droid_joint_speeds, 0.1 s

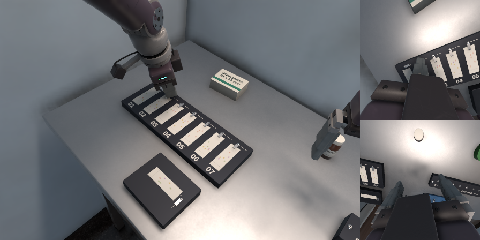R joints 19 48 22 75 0 36 -19, 501 -344 125, 0 0 -100, 0 -100 0, 94. L joints -14 78 11 47 12 29 -54, 631 25 38, 24 -16 -96, -84 -53 -13, 0. Torso joints 795. Camera 184 -147 476, 63 20 -75, 34 -94 3

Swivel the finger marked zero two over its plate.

[0.00, 0.00, 0.00, 0.00, 0.00, 0.00, 0.00, 0.00, 0.16, 0.20, -0.12, -0.27, 0.23, 0.07, -0.32, 1.00, 0.000]
